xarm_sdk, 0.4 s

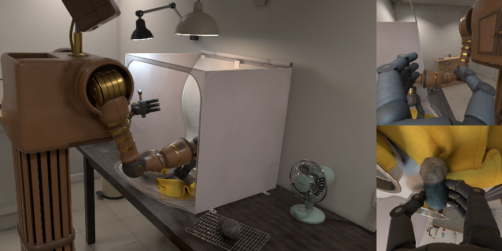R 537 -80 93, 1 54 -84, -87 -41 -28, 39, tips 0 -33 145, 23 20 147, 0 24 147, -23 23 147. L 406 71 416, -25 -93 26, -96 22 -16, 86, tips 0 52 145, 23 -51 147, 0 -51 147, -23 -51 147. Camera -424 -1406 816, 57 77 -28, 81 -58 6
right.set_servo_cartesian([537.0, -80.2, 93.0, -161.9, 27.8, -56.3])
right.set_gripper_position(263)
right.move_thumb(0.0, -32.9, 145.3)
right.move_index(23.0, 20.4, 146.7)
right.move_middle(0.0, 23.9, 146.9)
right.move_ring(-23.0, 23.0, 146.8)
left.set_servo_cartesian([406.3, 71.2, 416.3, -32.1, -72.2, 108.2])
left.set_gripper_position(577)
left.move_thumb(0.0, 52.2, 145.0)
left.move_index(23.0, -51.0, 146.6)
left.move_middle(0.0, -51.1, 146.9)
left.move_ring(-23.0, -50.8, 146.8)

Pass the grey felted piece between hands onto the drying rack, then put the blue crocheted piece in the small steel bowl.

right.set_servo_cartesian([568.5, -72.4, 111.9, -174.8, 32.2, -75.8])
right.set_gripper_position(161)
right.move_thumb(0.0, -28.7, 144.6)
right.move_index(23.0, 19.2, 146.5)
right.move_middle(0.0, 20.3, 146.2)
right.move_ring(-23.0, 20.3, 146.4)
left.set_servo_cartesian([406.2, 71.0, 416.4, -32.1, -72.1, 108.2])
left.set_gripper_position(583)
left.move_thumb(0.0, 53.0, 145.2)
left.move_index(23.0, -51.9, 146.3)
left.move_middle(0.0, -51.8, 146.7)
left.move_ring(-23.0, -50.9, 146.7)
